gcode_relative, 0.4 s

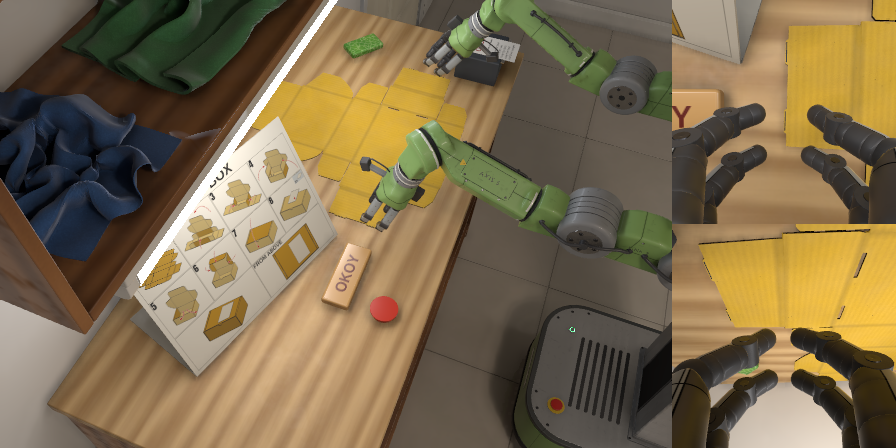R 722 -279 970, 56 1 -83, -1 100 1, 10, tips 18 -13 146, 18 13 146, -18 13 146, -18 -13 147. L 703 173 922, 35 0 -94, 1 -100 0, 30, tips 19 25 147, 18 -22 147, -18 -21 146, -18 22 147. Base. Camera 472 967 1999, 22 -55 -81, -92 -38 0

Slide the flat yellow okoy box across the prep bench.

T1 G91 G1 X86.2 Y-8.4 Z-46.5 A0.0 B-5.7 C-0.2 S10.2
T2 G91 G1 X56.2 Y-48.7 Z-0.1 A0.4 B-10.9 C0.1 S13.0
T2 M100 (thumb) 0.0 -4.8 0.1
T2 M100 (index) 0.0 3.7 0.1
T2 M100 (middle) 0.0 3.0 0.1
T2 M100 (ring) 0.0 -4.7 0.1
